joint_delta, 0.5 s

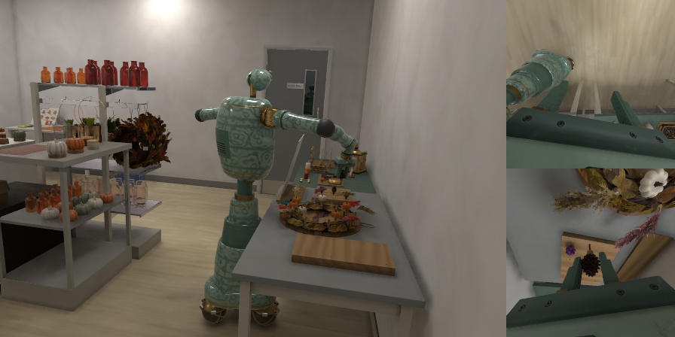R joints 85 73 -103 97 118 -71 -36, 424 -396 194, 7 25 -97, -96 27 0, 31. L joints -67 60 81 131 135 -130 1, 196 500 324, 0 0 -100, 83 55 0, 80. Torso joints 457. Base. Camera -1073 -1949 683, 49 85 -22, 87 -49 4

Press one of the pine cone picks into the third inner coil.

R458762500618510501340490 L497501506500505497502500 T498
